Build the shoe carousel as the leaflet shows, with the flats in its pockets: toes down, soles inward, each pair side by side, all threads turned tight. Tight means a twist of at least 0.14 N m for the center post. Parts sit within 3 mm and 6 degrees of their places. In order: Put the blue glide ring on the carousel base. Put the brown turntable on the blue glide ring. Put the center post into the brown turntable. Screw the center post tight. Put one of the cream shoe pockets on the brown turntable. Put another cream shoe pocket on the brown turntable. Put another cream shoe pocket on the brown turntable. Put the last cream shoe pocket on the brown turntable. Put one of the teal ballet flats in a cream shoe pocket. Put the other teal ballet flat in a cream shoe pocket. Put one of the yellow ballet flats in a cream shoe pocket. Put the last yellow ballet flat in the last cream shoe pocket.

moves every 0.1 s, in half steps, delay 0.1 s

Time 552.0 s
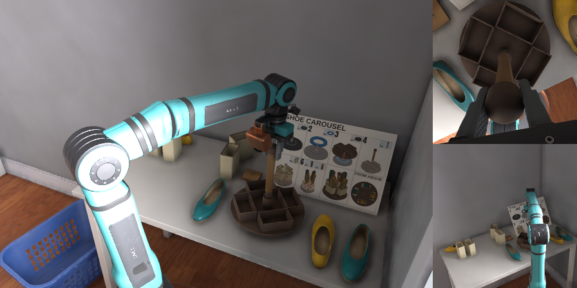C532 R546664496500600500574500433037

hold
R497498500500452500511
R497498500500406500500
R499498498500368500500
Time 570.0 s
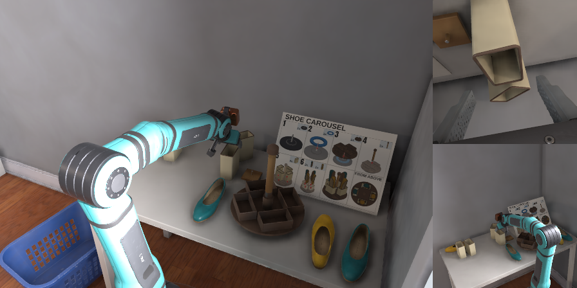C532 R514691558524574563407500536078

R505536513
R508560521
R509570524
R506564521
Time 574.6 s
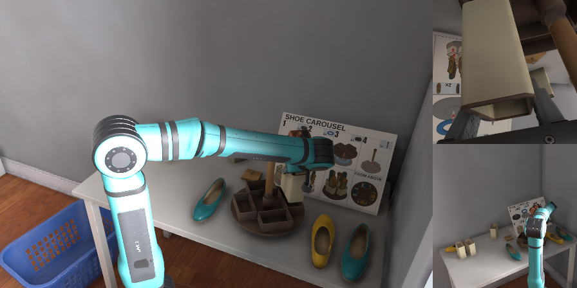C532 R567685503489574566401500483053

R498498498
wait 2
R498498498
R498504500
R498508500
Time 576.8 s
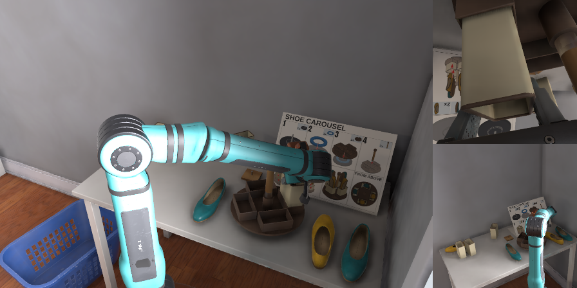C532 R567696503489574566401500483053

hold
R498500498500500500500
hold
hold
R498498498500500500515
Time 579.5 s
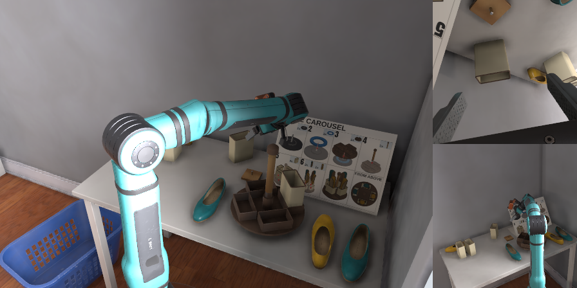C532 R538672546464575556416500445101

R346500561502462501500
R345502560502462501500
R344502561502464501500
R344504561501464501500
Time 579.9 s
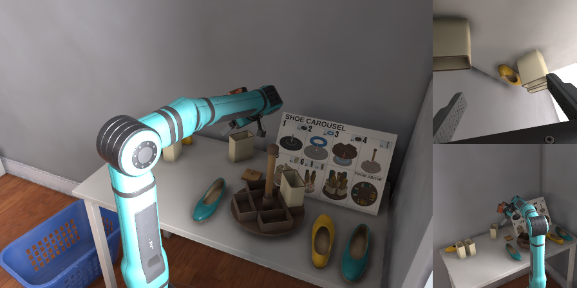C532 R513673557453575547430500429101

R348506563501464501500
R351510566501464502500
R355514571501466502500
R359518578501468502500
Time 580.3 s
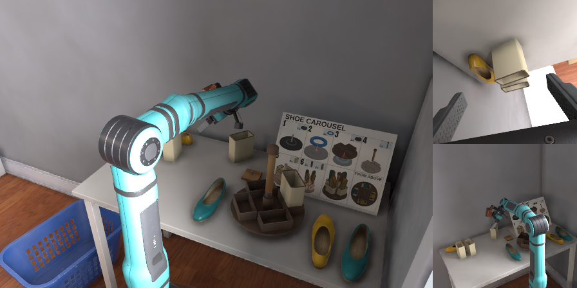C532 R489674568444575536445500416101

R363524583501468502500
R369530585501470502500
R376540587501474502500
R395548580501478502500
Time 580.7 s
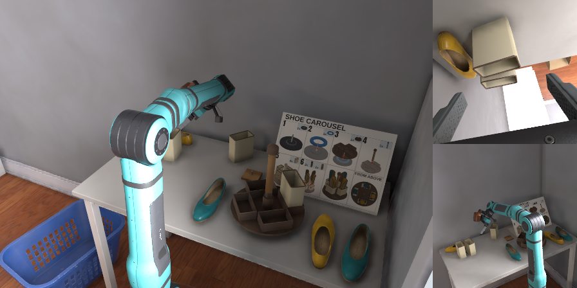C532 R467678581439575526461500408101

R417558566501482502500
R448558543
R474552522503494501500
R489534506
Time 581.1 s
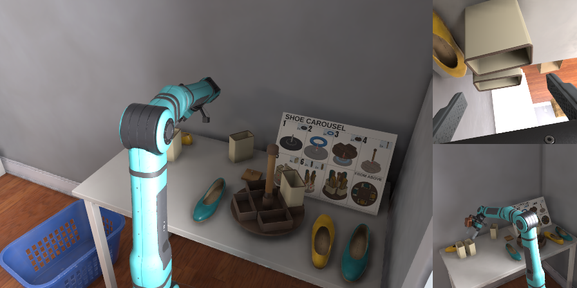C532 R454688592436574520470499405101

hold
hold
hold
hold
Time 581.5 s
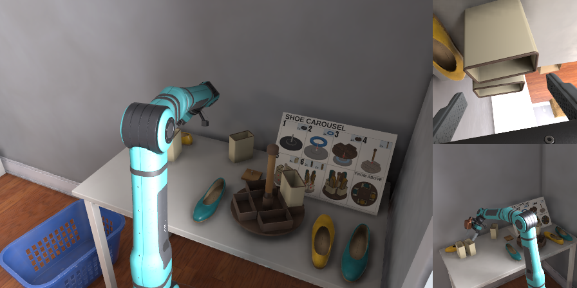C532 R453691592436574520471500404101

R494516500500500500508
R486536502
R476560503
R473570506
R474566504
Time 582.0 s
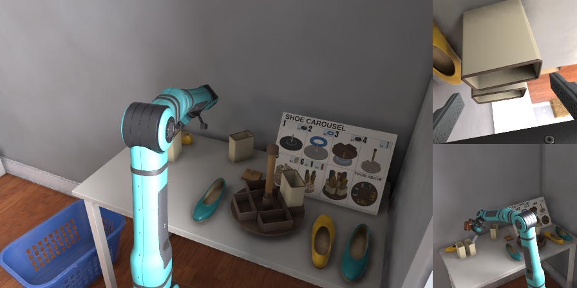C532 R451696593436574520471500404109

R480550502
R487530500
hold
hold
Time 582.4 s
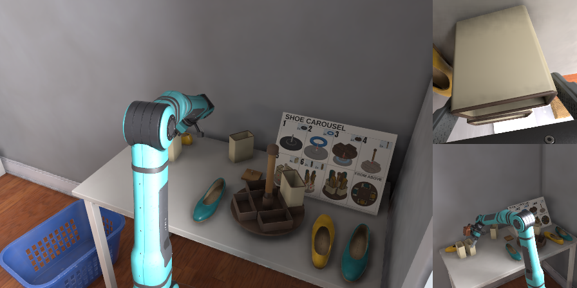C532 R448706594436574520471500404109

hold
hold
R499498498500500500476
hold
hold
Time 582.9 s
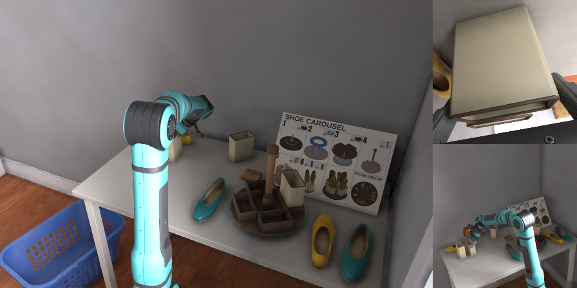C532 R448706594436574520471500404099

hold
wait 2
R501474497500502500500
R504448492500508500500
R518418471500526500500
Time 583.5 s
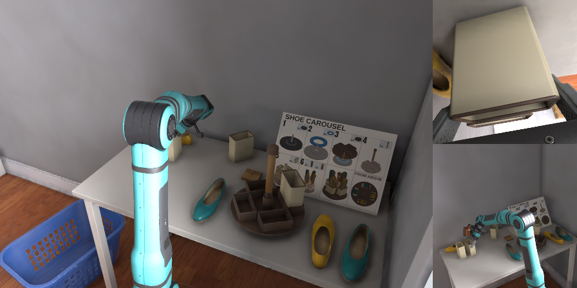C532 R448705594436574520470500405097

R535402445500544500500
R557400416500564500500
R571410399502576499500
R586426391501584497500
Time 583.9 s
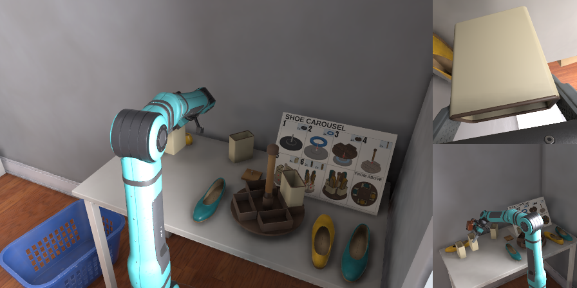C532 R454690585443574535447499415097

R593438390500590497500
R599448391500592500500
R601454394500594500500
R602460397501594498500
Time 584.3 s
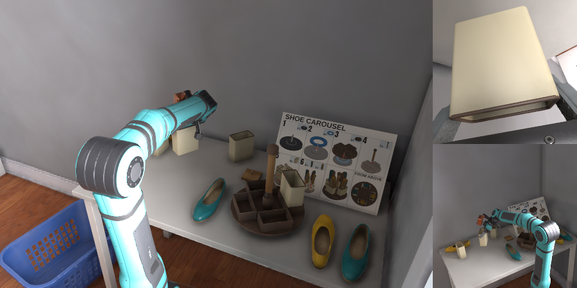C532 R469680567467574558413499451097

R604464397499594497500
R603470394501594498500
R604472395500594498500
R603476392500594498500
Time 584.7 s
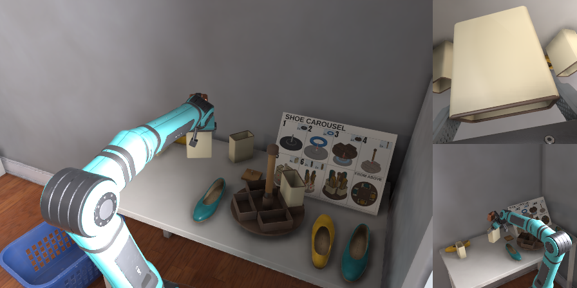C532 R486675550501574567400499502097

R605478390500594498500
R605482382500594498500
R606486376499594498500
R605492368498594496500
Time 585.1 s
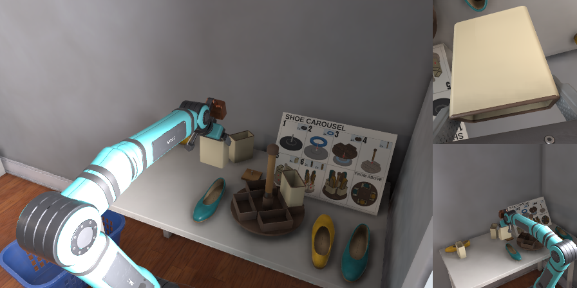C532 R503672532534575557415499552097

R605500360498594497500
R602512354497590497500
R593524354498584499500
R576542370499572497500
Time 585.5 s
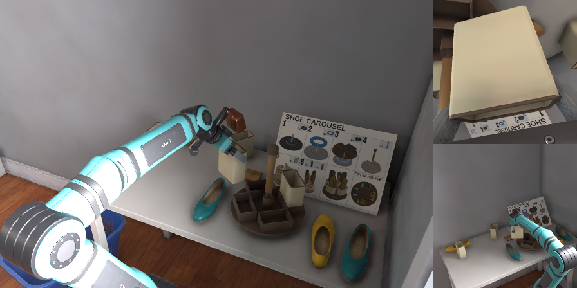C532 R520673510558575533451499587097

R557558396499558497500
R535564434496540499500
R517558467
R507540487
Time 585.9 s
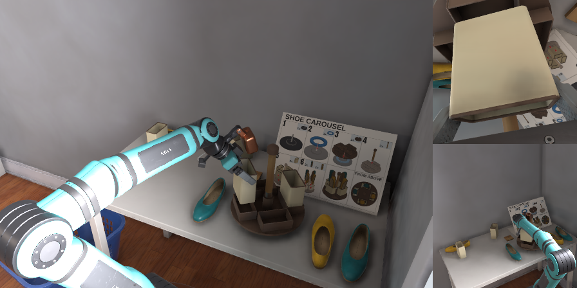C532 R529682494566574514481499598097

hold
R500506498
hold
hold
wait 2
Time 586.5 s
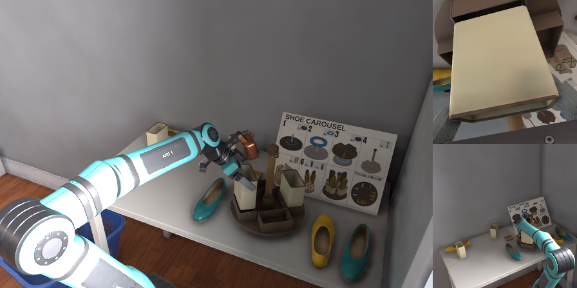C532 R529686493566574511483500598097

R500502500
R500508500
R500512500
R500512498
R500512498
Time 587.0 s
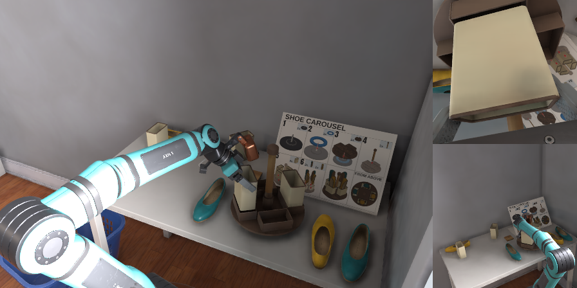C532 R529687493566574511483500598097

R500512498
R500514500
R500514500
R500514500
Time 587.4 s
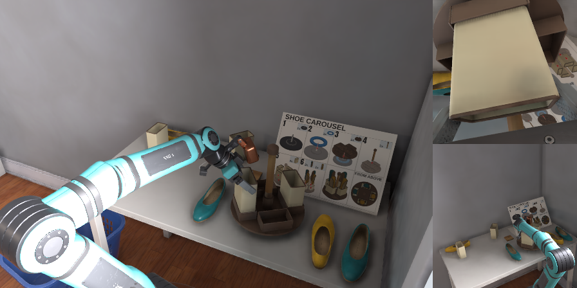C532 R529689493566574511483500598097

R500512498
R500512498
R500512498
R498512500
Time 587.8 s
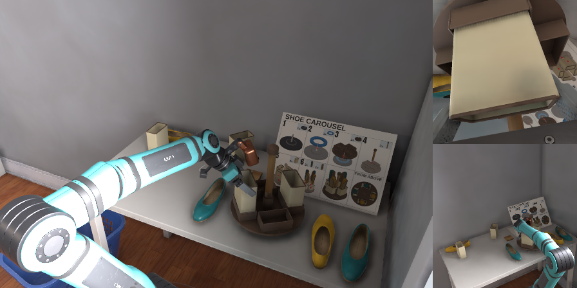C532 R529692493566574511483500598097

R498514500
R498514500
R500514498
R500512498
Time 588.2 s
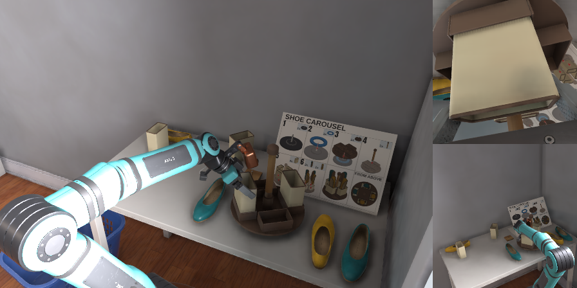C532 R529694493566574511483500598097

R500512498
hold
hold
hold
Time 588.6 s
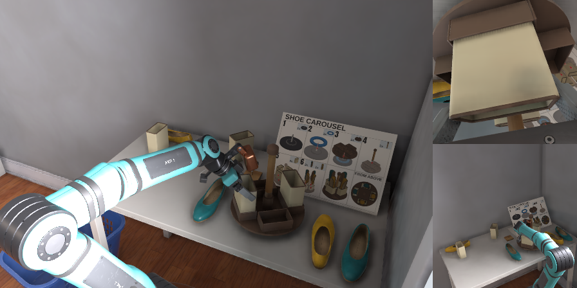C532 R529696493566574511483500598097

hold
R500498500502500500512
hold
hold
hold
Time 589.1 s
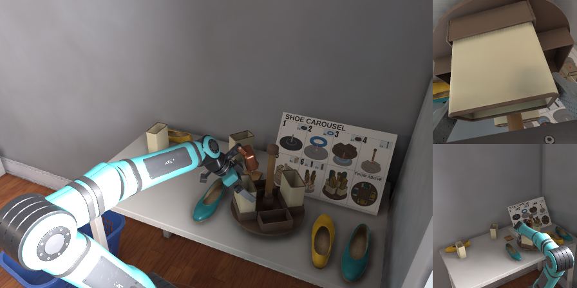C532 R529696493566574512483500598109

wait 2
R494476497
R490450498
R484420499
R477404502
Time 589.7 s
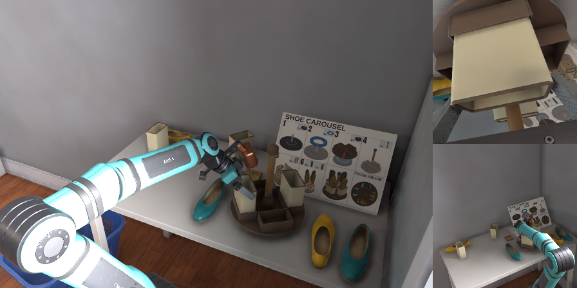C532 R528692493566574512483500598109

R462414522500494500500
R445432547498490500500
R425458576498484500500
R411476596500480500500
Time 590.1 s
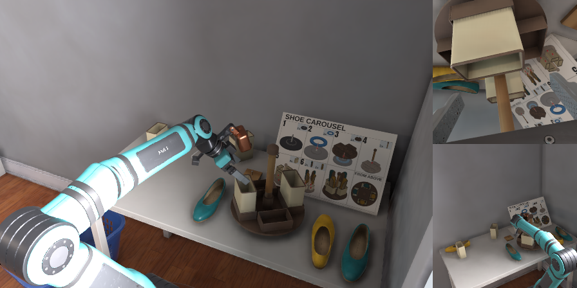C532 R522679497566574514479500598109

R400492611500474500500
R393500622502470500500
R389506626502468501500
R386512631501466503500
